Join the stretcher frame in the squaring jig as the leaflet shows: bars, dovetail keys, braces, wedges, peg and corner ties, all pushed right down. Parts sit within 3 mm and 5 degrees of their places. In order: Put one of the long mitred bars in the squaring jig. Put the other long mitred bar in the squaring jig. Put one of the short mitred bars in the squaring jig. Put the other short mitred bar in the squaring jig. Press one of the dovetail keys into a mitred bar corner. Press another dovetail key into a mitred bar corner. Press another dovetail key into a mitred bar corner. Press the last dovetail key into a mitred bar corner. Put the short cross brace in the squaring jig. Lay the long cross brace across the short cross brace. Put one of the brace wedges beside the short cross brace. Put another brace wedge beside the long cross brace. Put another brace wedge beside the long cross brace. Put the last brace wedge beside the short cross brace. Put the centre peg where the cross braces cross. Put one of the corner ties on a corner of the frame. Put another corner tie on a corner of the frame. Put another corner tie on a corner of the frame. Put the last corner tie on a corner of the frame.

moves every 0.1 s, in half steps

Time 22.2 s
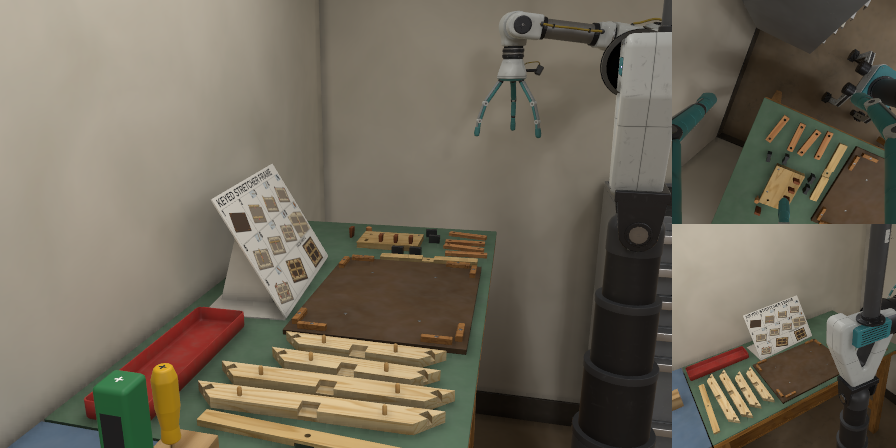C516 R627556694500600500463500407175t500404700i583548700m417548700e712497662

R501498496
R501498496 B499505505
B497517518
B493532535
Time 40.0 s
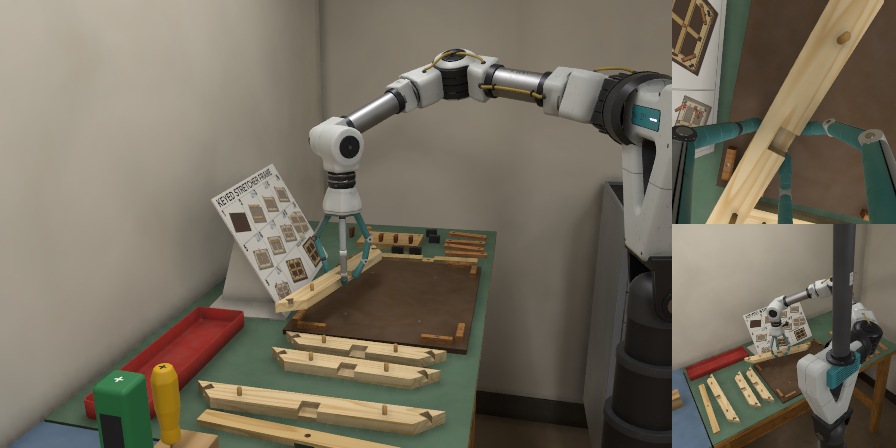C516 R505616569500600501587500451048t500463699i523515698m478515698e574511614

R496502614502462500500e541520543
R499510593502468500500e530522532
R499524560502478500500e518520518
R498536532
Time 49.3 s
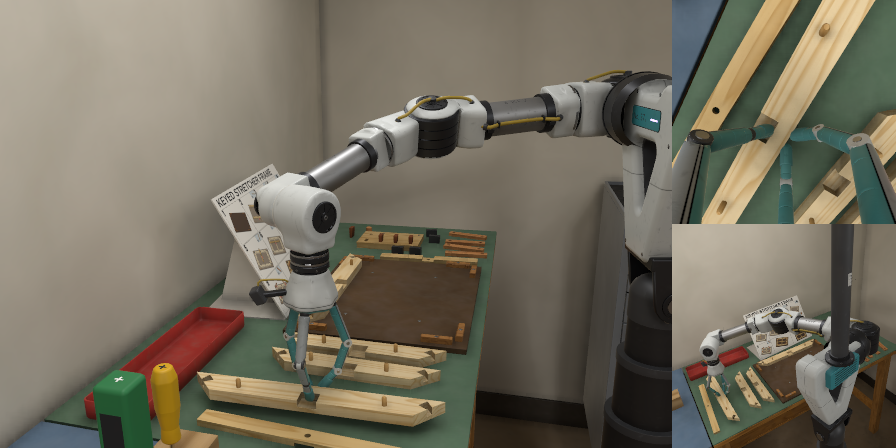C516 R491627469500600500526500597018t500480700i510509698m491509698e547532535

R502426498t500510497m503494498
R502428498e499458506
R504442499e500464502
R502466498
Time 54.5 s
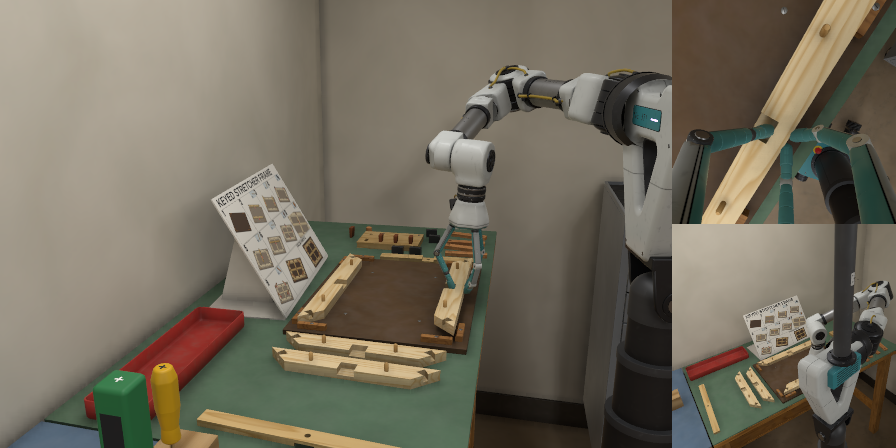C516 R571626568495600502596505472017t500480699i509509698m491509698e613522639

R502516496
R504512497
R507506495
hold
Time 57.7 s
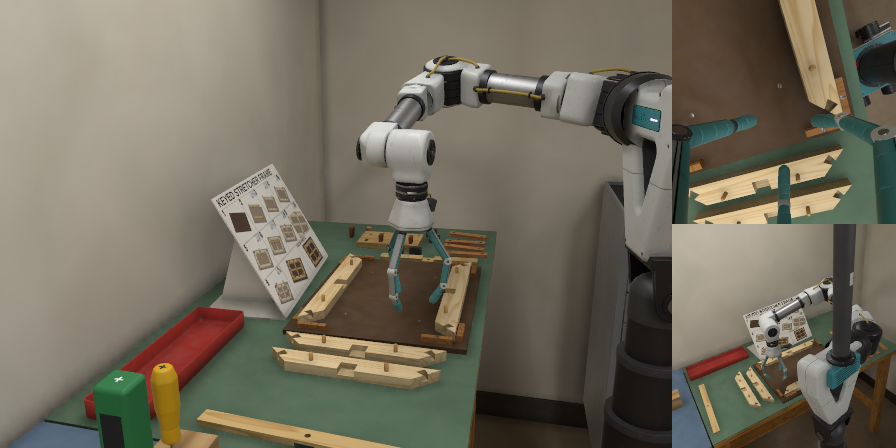C516 R537614529500600503543503410075t500456700i538522699m462522699e566515605

R409500390498564502500e434508397
R409498390496564501500
R409498390496566501500
R410498394496564501500
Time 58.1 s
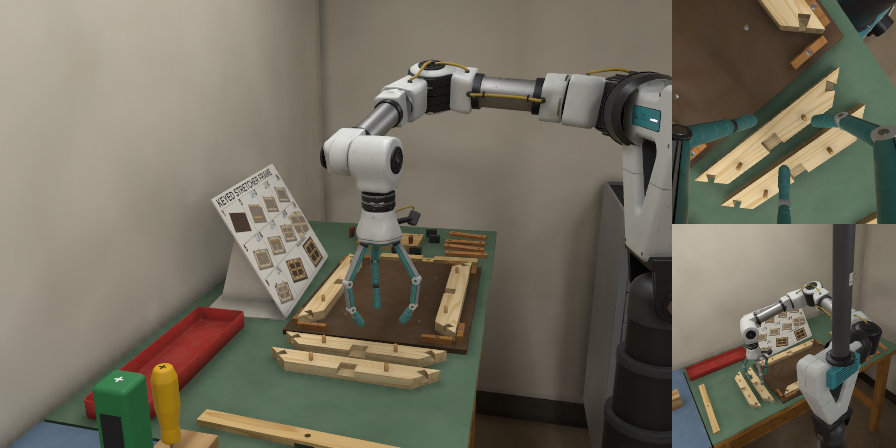C516 R521615510501600502506502400075t500456700i538522699m462522699e555517586

R412498398498562504500
R427508410498554504500
R444524433498540504500
R467538458498526502500
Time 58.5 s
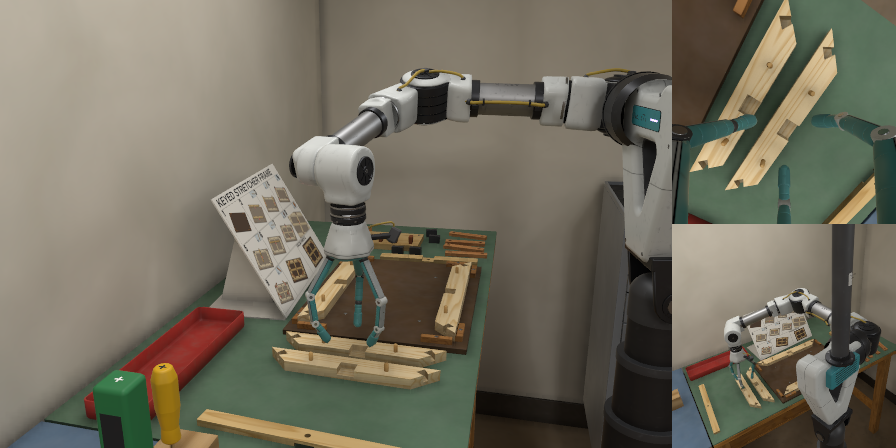C516 R506617494501600500472501404075t500456700i538522699m462522699e549520569

R484546480
R495538491
hold
hold
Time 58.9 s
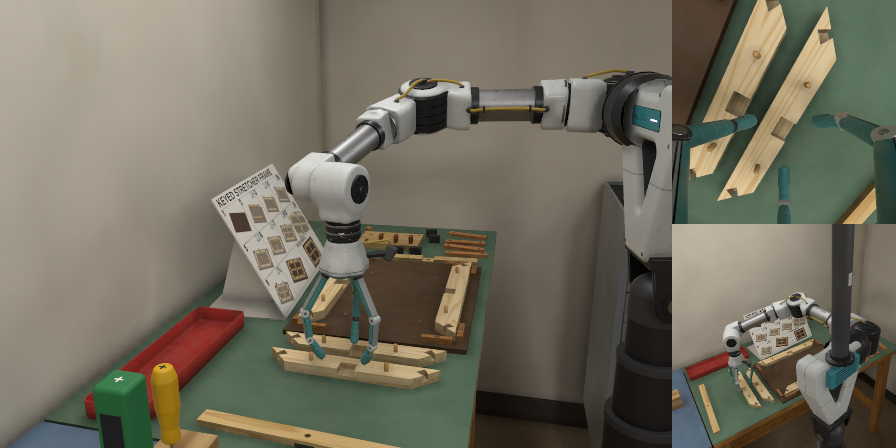C516 R505623492501600500468500405075t500456700i538522699m462522699e548525566

hold
R502498498
hold
R502500498
R502510500
R502522500502500502500
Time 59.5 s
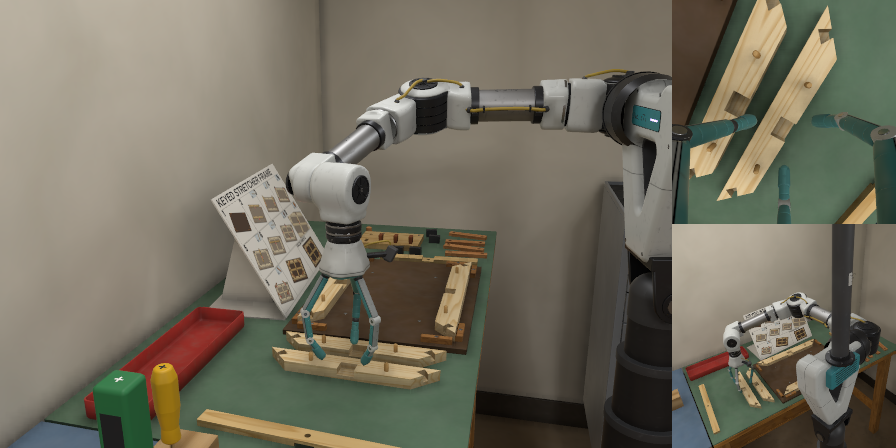C516 R505623492501600500469500405075t500456700i538522699m462522699e548525566

R502532500
R502536500
R504538500
R502534500
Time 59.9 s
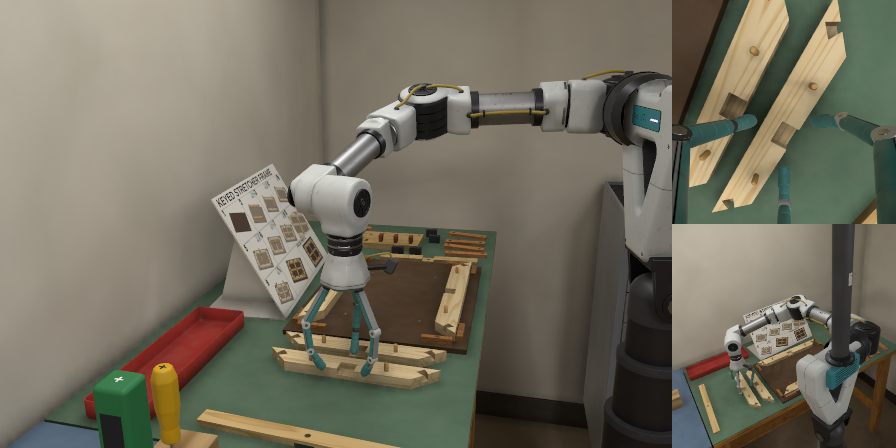C516 R505629493500600500469500405075t500456700i538522699m462522699e548528565

R502526498
R502516496
R502508496
hold
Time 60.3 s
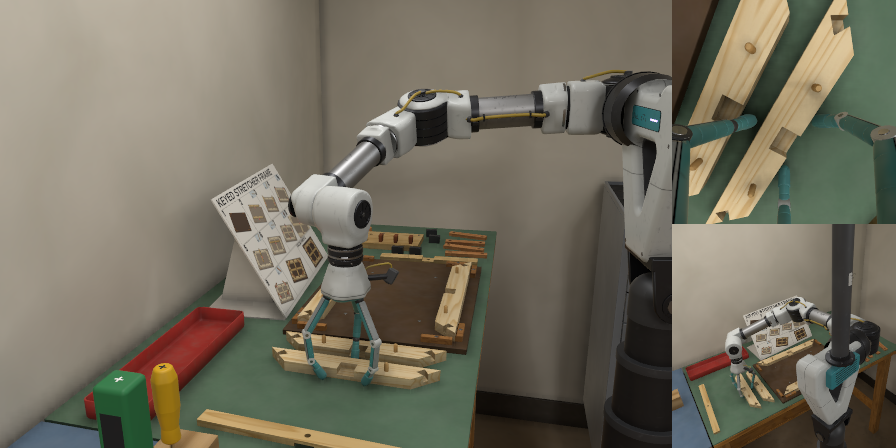C516 R505633493500600500469500405075t500456700i538522699m462522699e548530565

hold
Rt500503500i498499500m502498500
Rt500505500i496497500m504497500
Rt500505500
Rt500505500i496498500m504498500
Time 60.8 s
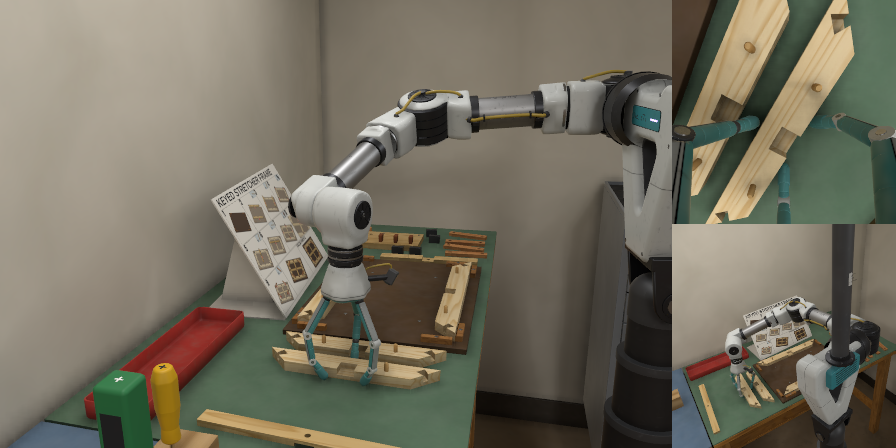C516 R505633493500600500469500405067t500460700i535520699m465520699e548531565

Rt500501500i499500500m501500500
Rt500505499i494497499m506497499
Rt500510498i488493498m512493498
Rt500513498i485491497m516491497
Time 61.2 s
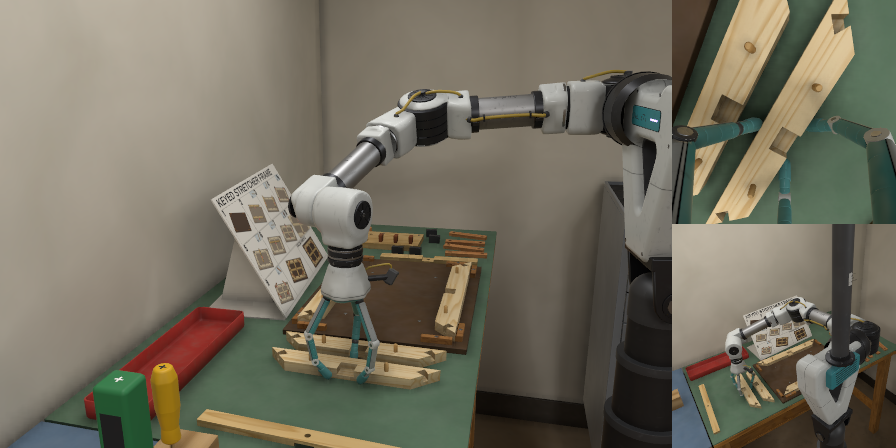C516 R505633493500600500469500405056t500464699i529518699m471518699e548531565

Rt500512498m511492498
Rt500516497i492491498m508491498
Ri496490498m504490498
R502496498t500514497m503489498
R502494498i497489498
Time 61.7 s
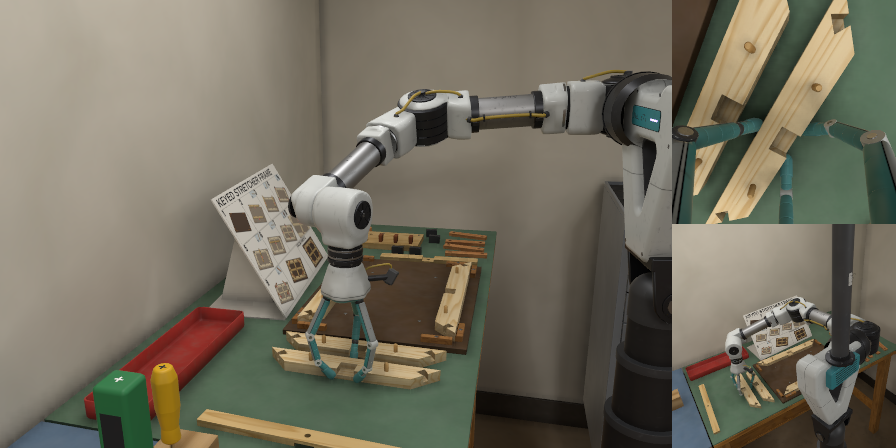C516 R505633493500600500469500405048t500465699i522516698m478516698e548531565

R502488498
R502482498i498489499m502489499
R502470498
R502458498i499489499m501489499
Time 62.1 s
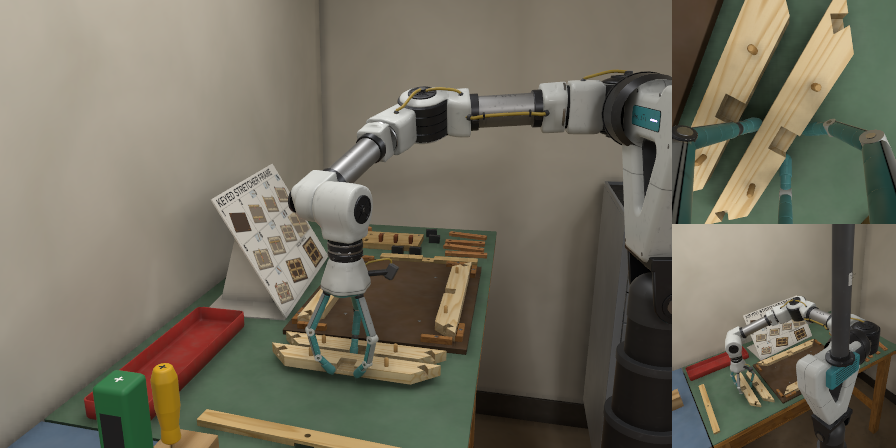C516 R505630493500600500469500405048t500464699i523516698m477515699e548529565

R502438498
R502426498
R502428498i500489498m500489498
R502444496
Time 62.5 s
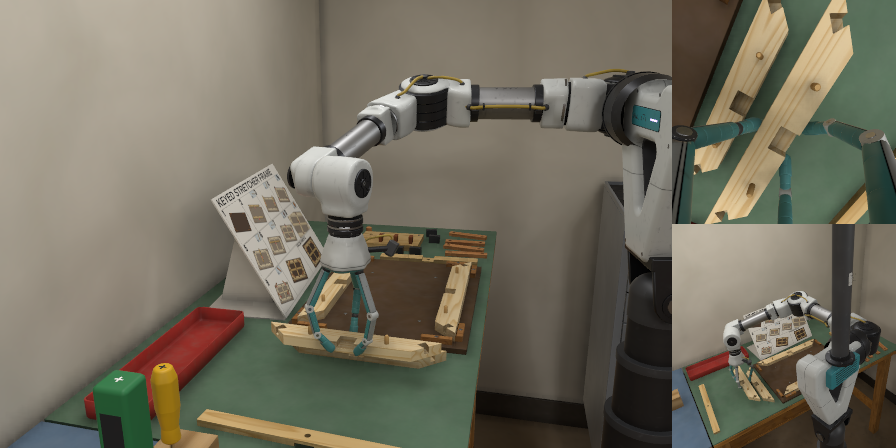C516 R505619493499600500469500405048t500463699i523515698m477515698e548523567

R500466498
R500482498
hold
hold
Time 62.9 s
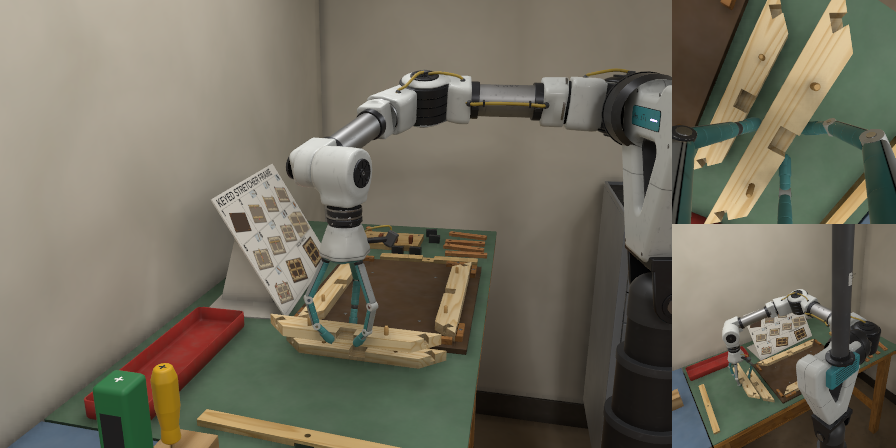C516 R505616493500600500469500405048t500463699i523515698m477515698e549521567

hold
R504498502500490500500
R507498509500478500500
R510498517500460500500
R511498524500446500500
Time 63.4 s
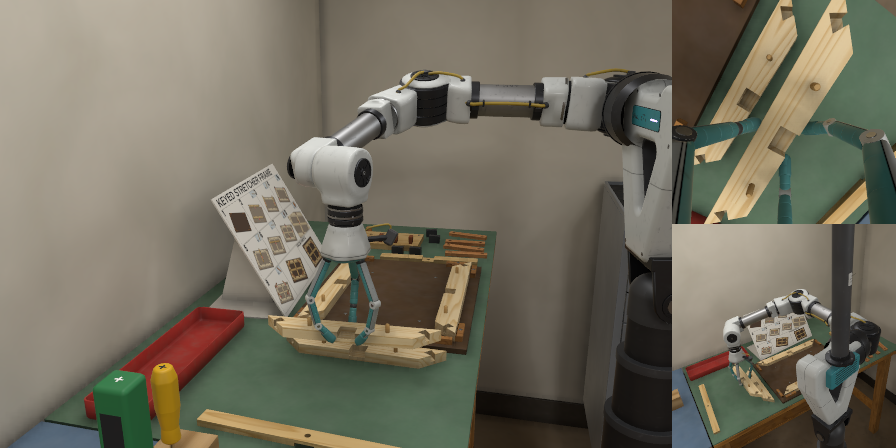C516 R506616494500600500479500402048t500463699i523515698m477515698e549521569

R513498528500436500500
R512498530500434500500e508496531
R514496530500432500500
R515496528502432500500
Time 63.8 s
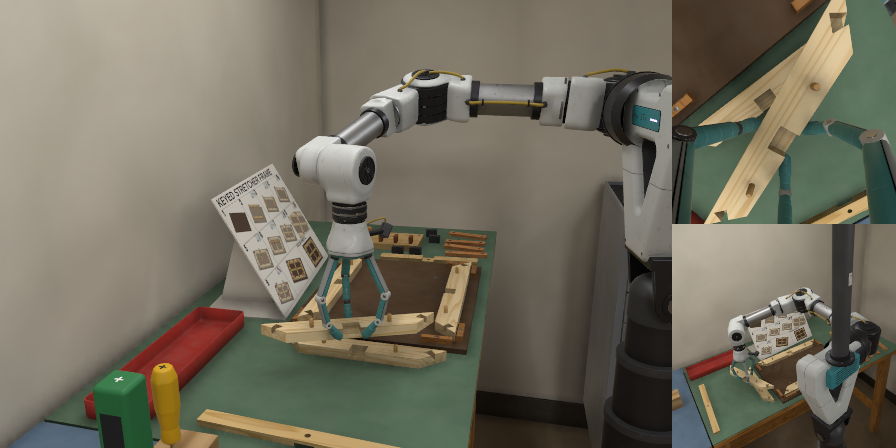C516 R507616499500600500516500401048t500463699i523515698m477515698e550521574

R515498528502432500500
R513498528502432500500
R512498530500432500500
R514498530500432500500
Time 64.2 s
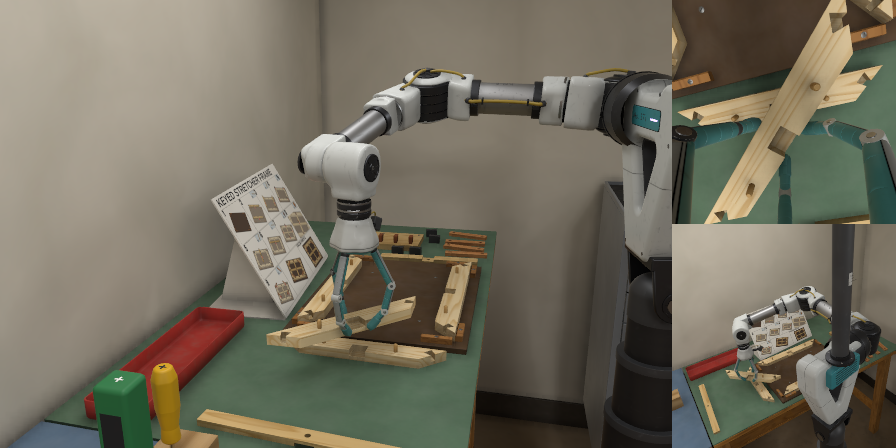C516 R509616505499600500554500416048t500463699i523515698m477515698e552521580

R514498530500432500500
R513496528500432500500
R513496528500434500500
R513496528500434500500
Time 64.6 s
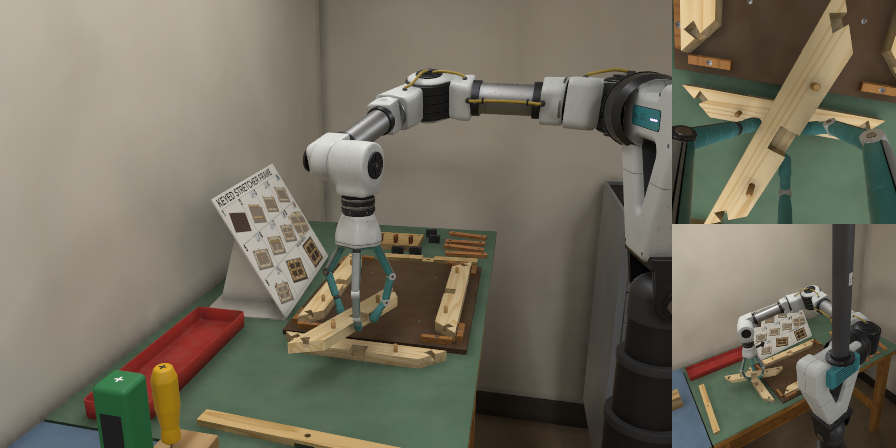C516 R511616510499600499582500443048t500463699i523515698m477515698e554521585

R514498530502432500500
R514498530502432500500
R512498530502432500500
R512496530500432500500
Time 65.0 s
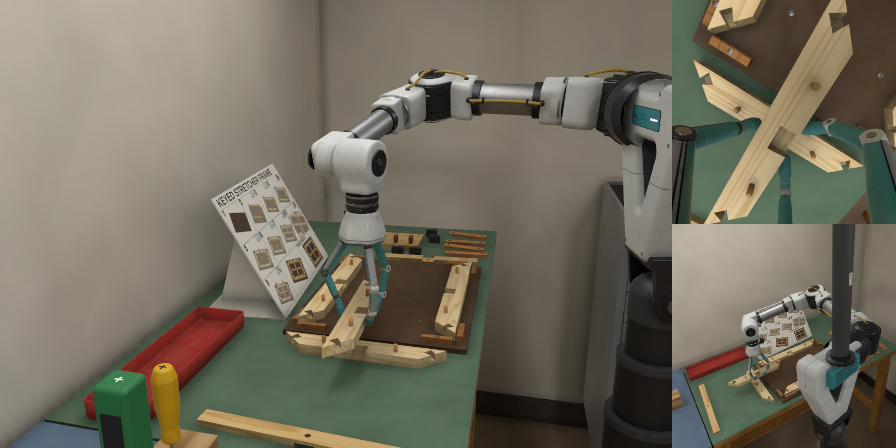C516 R513617515499600500598500479048t500463699i523515698m477515698e557522590

R512496530500432500500
R514496530500432500500e516498530
R515498528500432500500e515496526
R515498528500432500500
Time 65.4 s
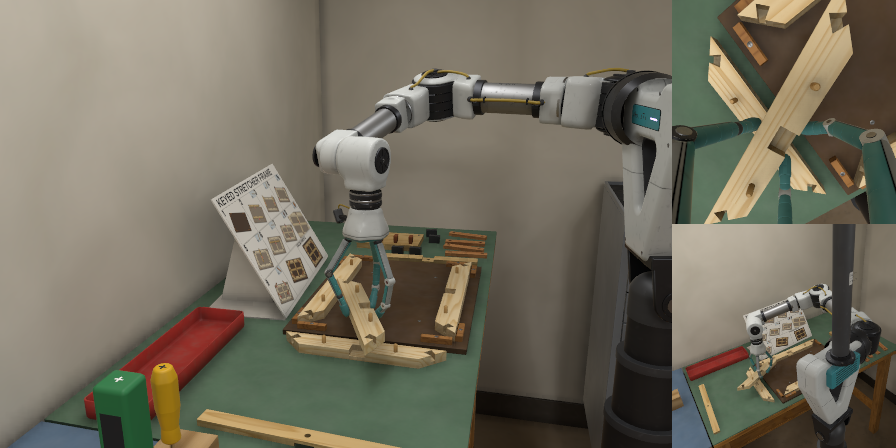C516 R515616521500600499598500519048t500463699i523515698m477515698e559521595

R512498530500432500500
R514498530500432500500
R512496530500432500500
R512496530500434500500
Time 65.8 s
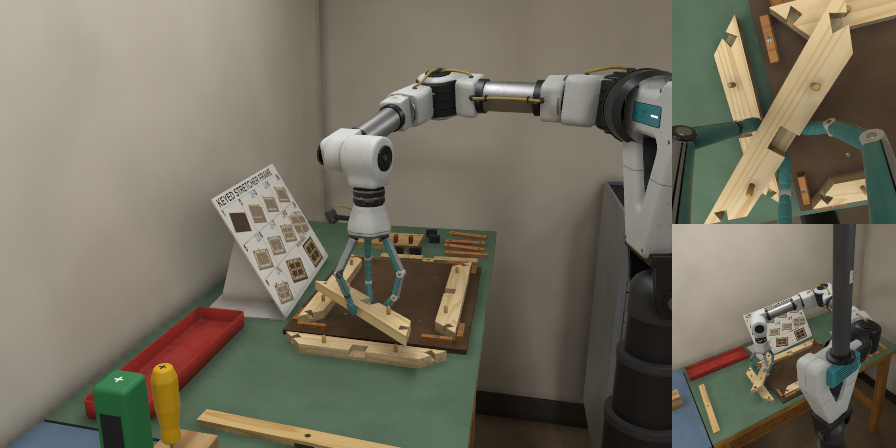C516 R517616526500600499583500556048t500463699i523515698m477515698e562521600

R513496528500432500500
R514498530500432500500
R515498528500432500500
R513500528500434500500
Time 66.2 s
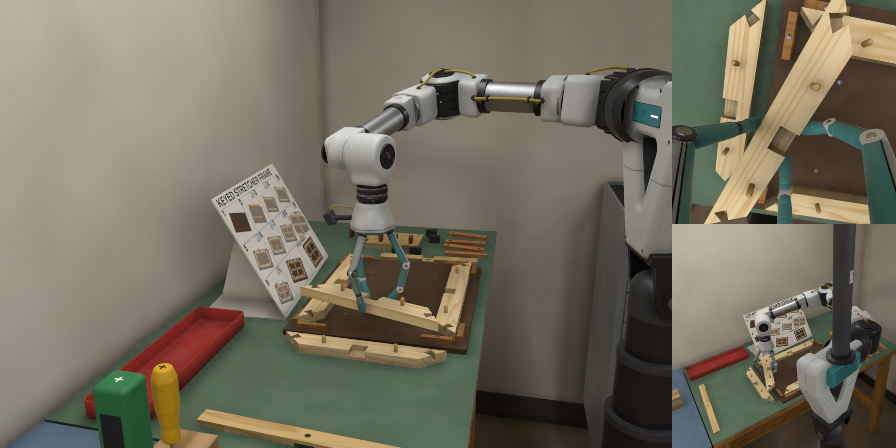C516 R519616531500600499559501581048t500463699i523515698m477515698e565522605

R511512524500444500500
R508526517500456500500
R507536511500474500500
R504536502
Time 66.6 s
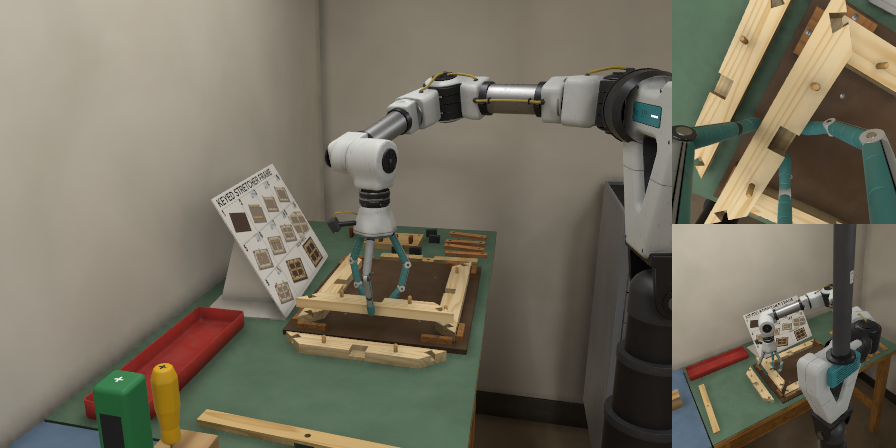C516 R521620535501600499529501596048t500463699i523515698m477515698e567524607

R502524500
R502512496
hold
hold
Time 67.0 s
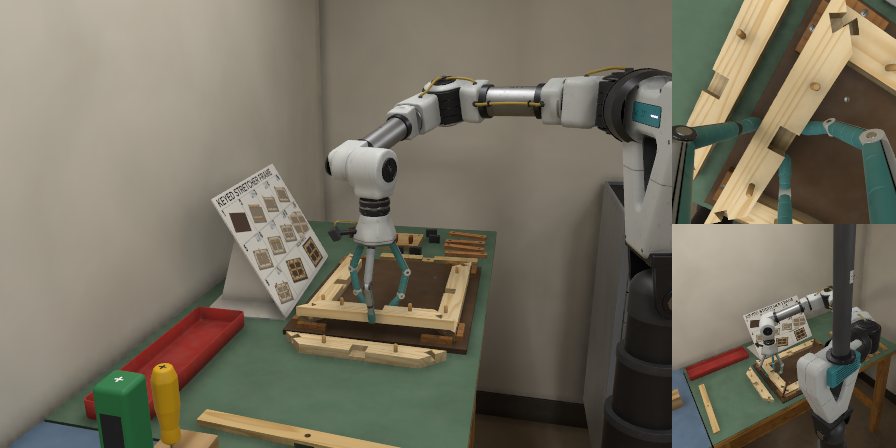C516 R521624535501600499528501596048t500463699i523515698m477515698e567526607

hold
R502504498500500502500
R502512500
R504516502
R503512504t500517497i500490499m500490499
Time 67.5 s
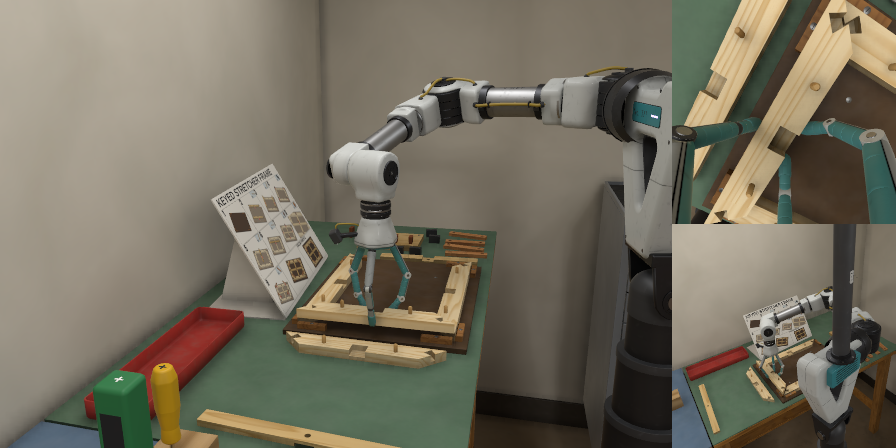C516 R521626535500600499528501596048t500463699i523515698m477515698e567527607

R503508504
R505508505
R504512502
R504516500
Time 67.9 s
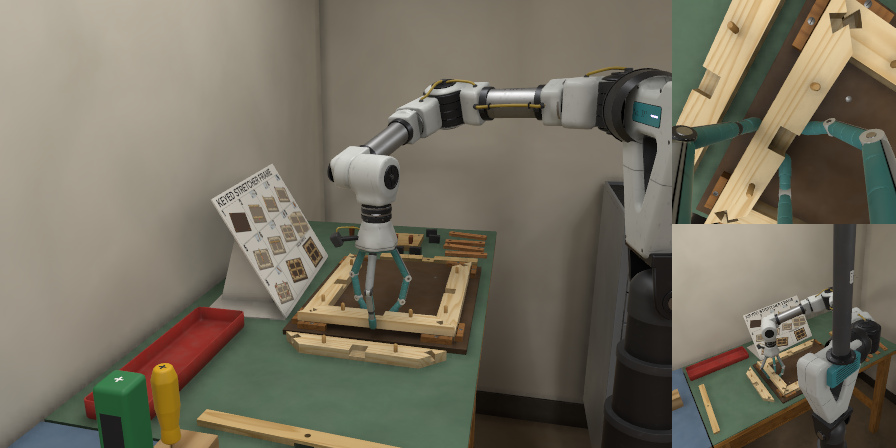C516 R521627536500600499528501596049t500463699i523515698m477515698e568528608

R502516498
R502512496
R500506496
hold
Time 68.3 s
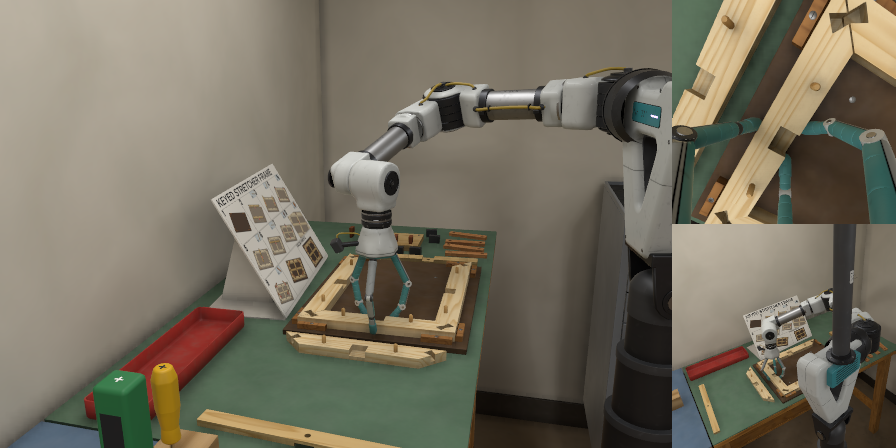C516 R521630537500600499528501596049t500463699i523515698m477515698e568529608

hold
Rt500513498i499494500m501494500
Rt500504500i500497500m500497500
Rt500499500i501500500m499500500
Rt500498500i502500500
Rt500498500i503500500m498500500
Rt500498500i503500500m497500500
Rt500495500i508503500m492503500
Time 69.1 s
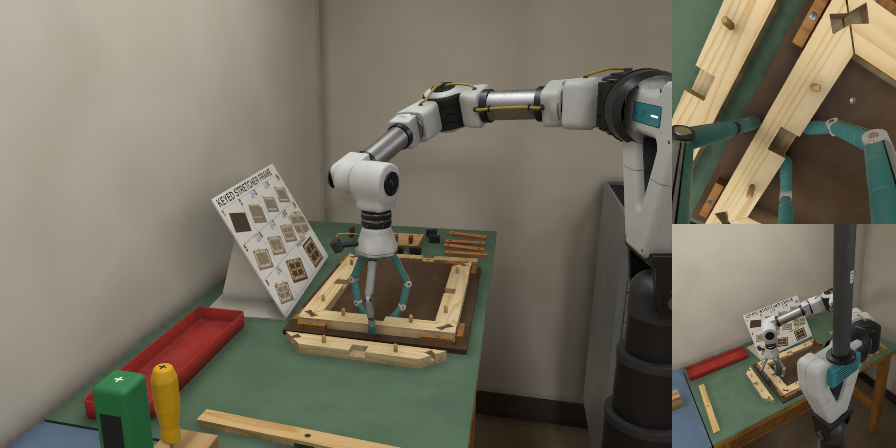C516 R521630536500600499528501596055t500460699i526517698m475517699e567529607

Rt500495500i513505501m487505501
R502498498t500497500m487505501
Rt500501500i505502501m494502501
R502496498m499500500
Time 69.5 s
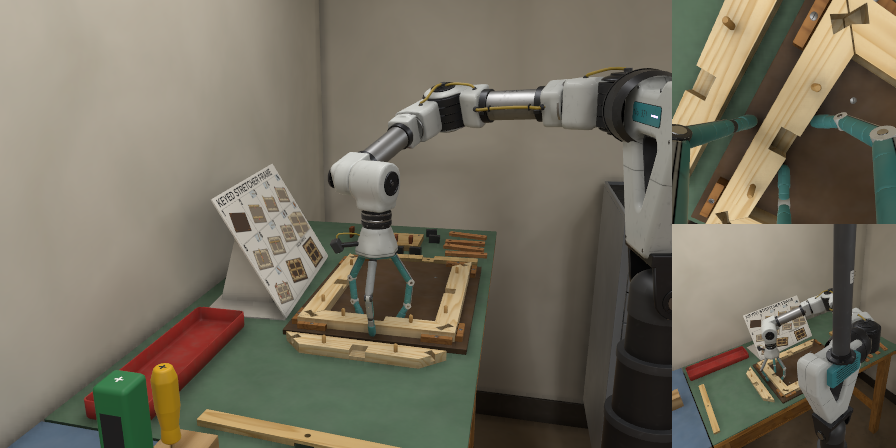C516 R521630536500600499528501596074t500457699i537521699m462522699e567529607

R502484498t500501500i501500500
R502466498i501500500
R500438498
R499418492t500503500i498499500m502499500
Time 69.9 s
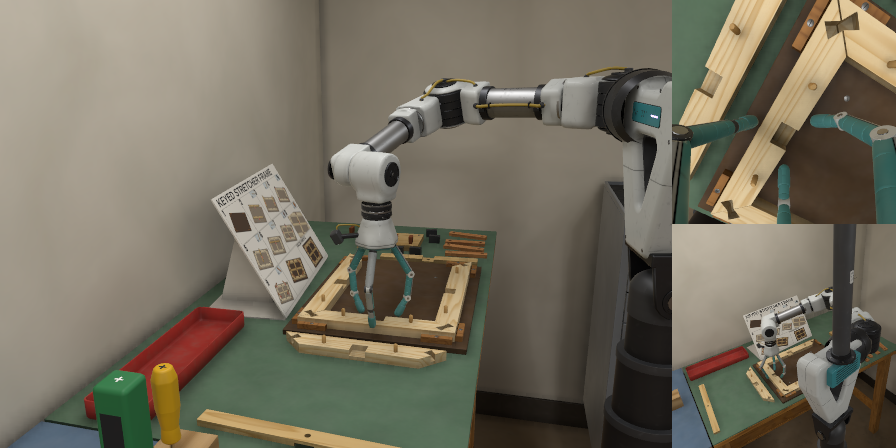C516 R521624536500600499528501596073t500458699i537521699m463522699e568527608

R488422466t500508500i493496500m507496500
R476438435502502500500t500512500i490494500m510494500
R465466407t500510500i490494500m510494500e449486427
R461488396502504498500t500504499i494497499m506497499e441496408
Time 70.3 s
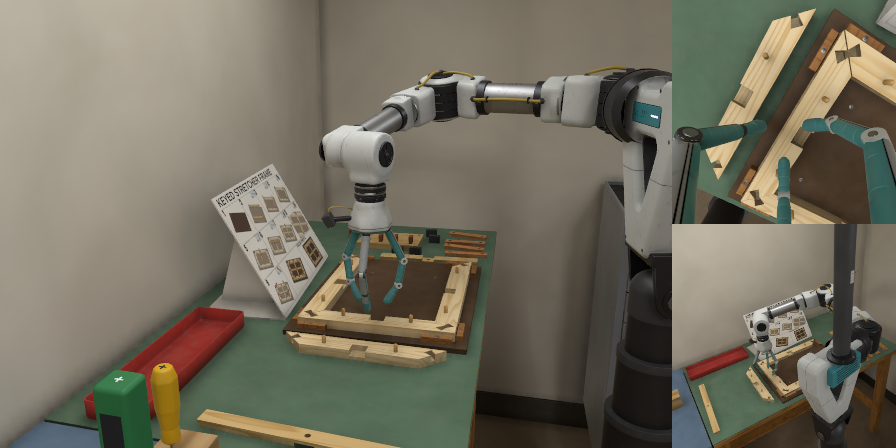C516 R517615526500600499529501596049t500470699i527515699m473515700e563523602

R468514413t500501500i499500500m501499500
R479534439502502500500t500502500i498499500m502499500
R492544469t500507499i492496498m508496498
R498540488t500501500i499499500m501499500
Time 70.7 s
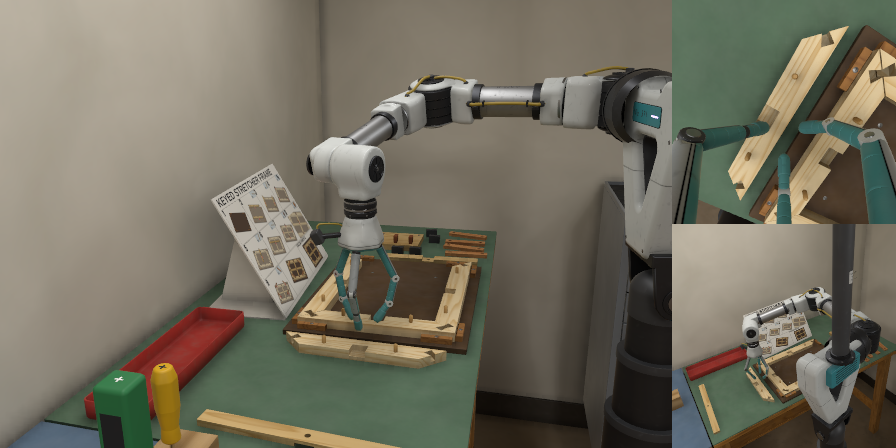C516 R513620516501600501530499595038t500475698i521513698m479513698e557525590

R500526496
R502512498
hold
Rm499501500
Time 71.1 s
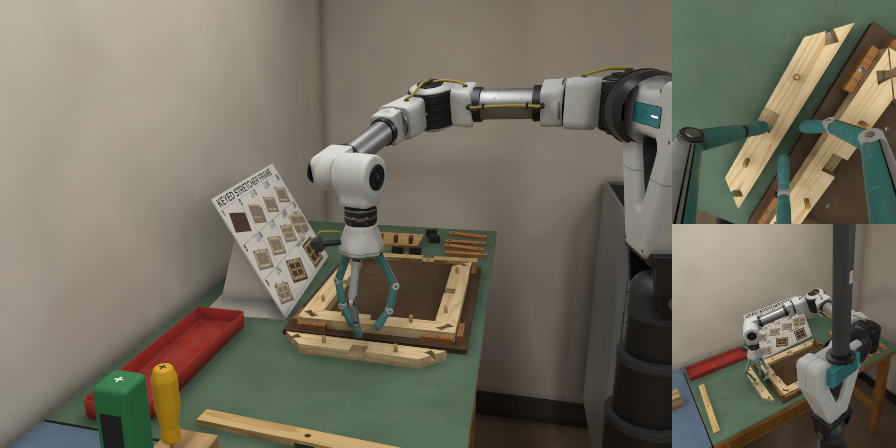C516 R513623516500600500530500595044t500472699i525514699m475514699e556527590

hold
hold
R500512498
R502526498
R502538498
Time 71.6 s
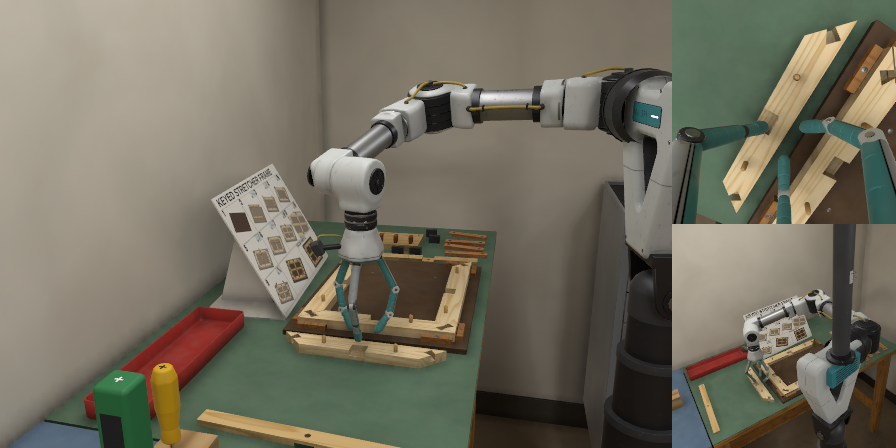C516 R513625516500600500530500595045t500472699i525514699m475515699e556528590

R502540498
R502532498
R502522498
hold
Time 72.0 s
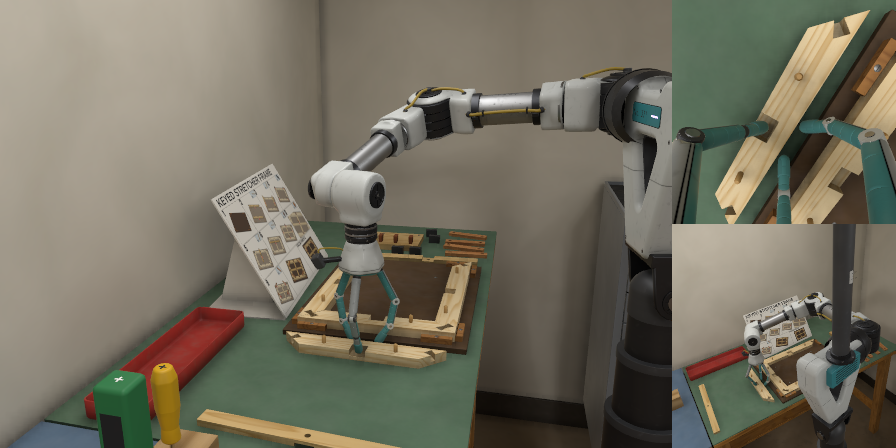C516 R513631516500600500530500595045t500472699i525514699m475515699e556531589

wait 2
Rt500502500i498499500m502499500
Rt500504500i496498500m504498500
hold
Rt500504500i496498500m504498500
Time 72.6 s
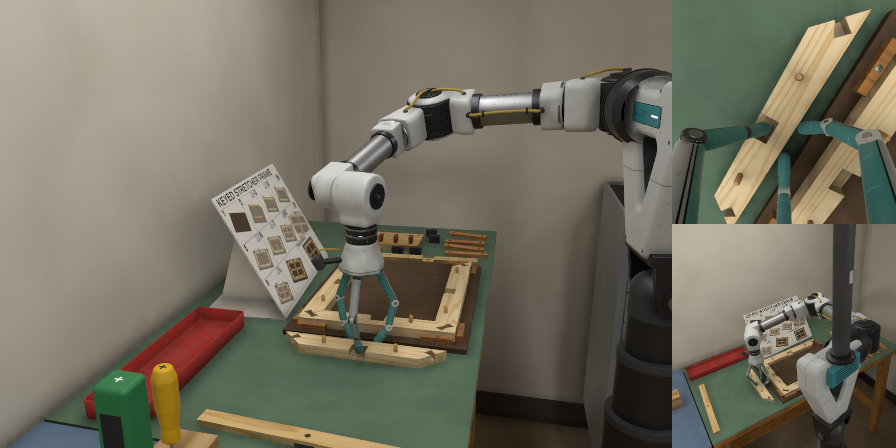C516 R513632516500600500530500595038t500475699i522512699m478513699e556531589

R502498498500502500500t500504500i496498500m504498500
Rm504498500
Rt500503499i495497499m505497499
Rt500507498i491494497m509494497
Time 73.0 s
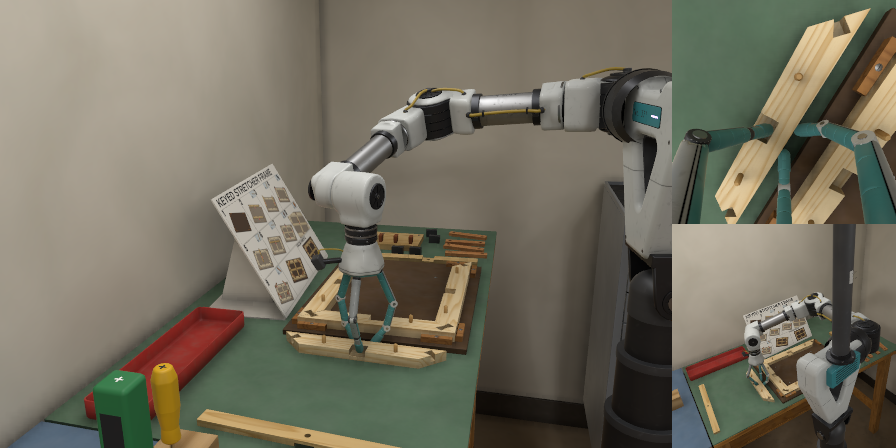C516 R513632516500600500531500595029t500479699i517510699m483510699e556531589

Rt500508498i490494497m510494497
Rt500509498
Rt500510498i496495499m504495499
R500496498i498494499m501494499
R500492498i499493499
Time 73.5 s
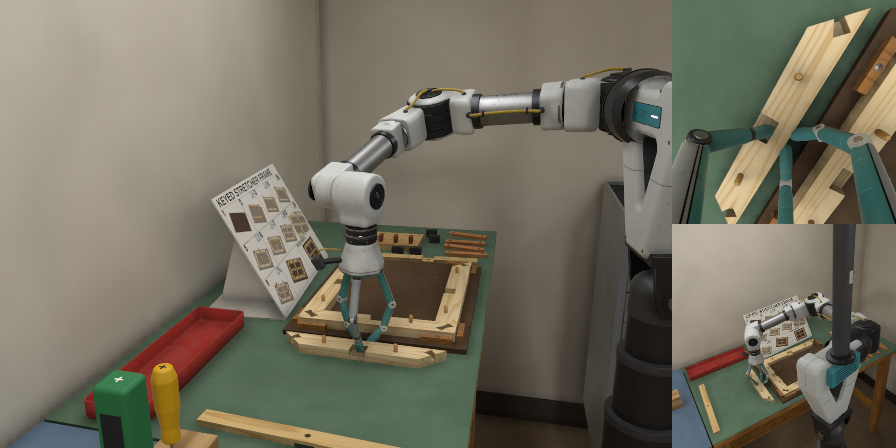C516 R513632516500600500531500595019t500480699i511509698m489509698e556531589

R500488498t500509498m501493499
R502482496
R502470496
R502458496t500510497i500493499m500493499
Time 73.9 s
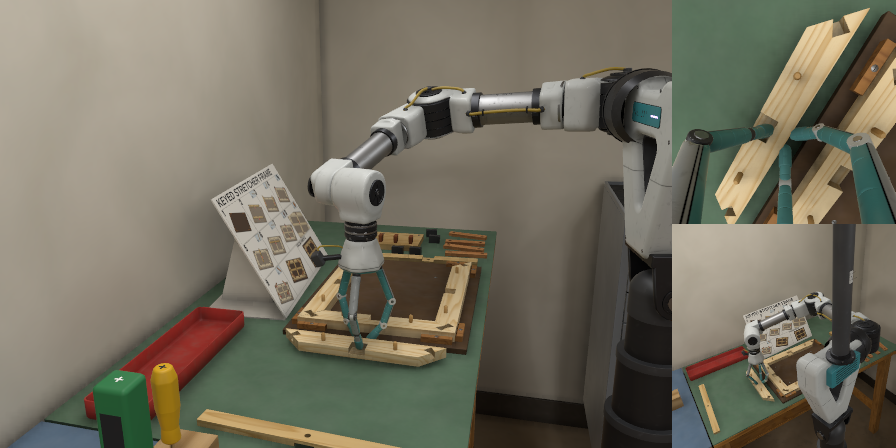C516 R513629516500600500531500595019t500480699i511508698m489508698e556530589

R502438498
R502426498
R502428498i501493499m499494499
R502444498500500500500
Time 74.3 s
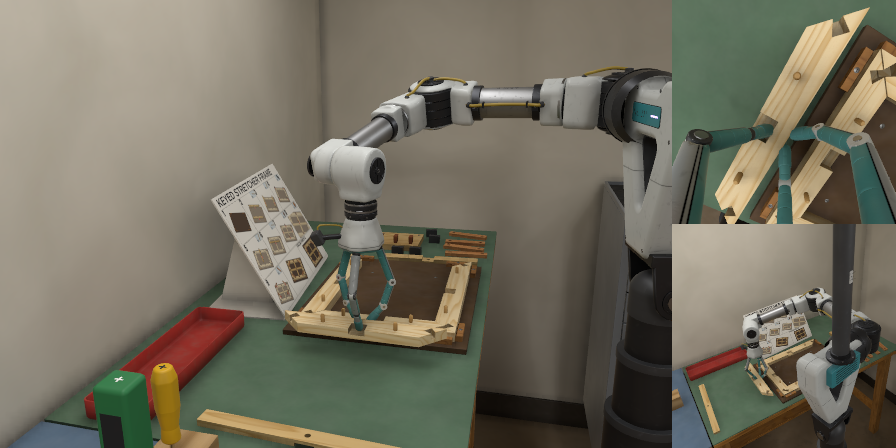C516 R513619516500600500531500595019t500479699i511508698m489508698e557525591

R502464498
Rm498493500
hold
hold
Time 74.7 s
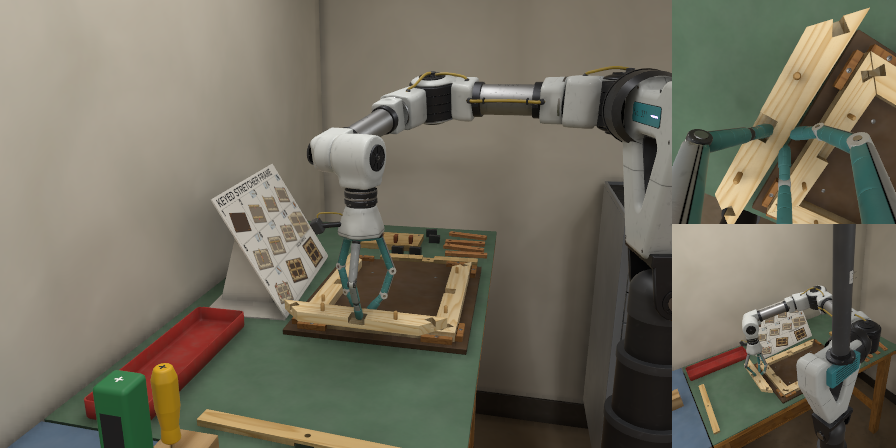C516 R513615516500600500531500595020t500479699i511508698m488508698e557523591

Rt500510497i495496498m505496498
hold
R503498504
R509498521
